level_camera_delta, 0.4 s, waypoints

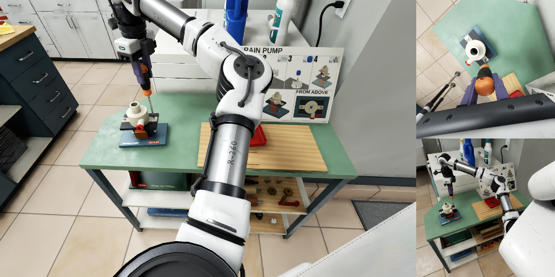R -196 319 546, -1 100 -2, 40 2 92, 31. Base. Head -24 48. Camera 590, 0 74 67, 100 0 0

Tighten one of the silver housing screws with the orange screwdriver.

R501501505501387502491 B500500500
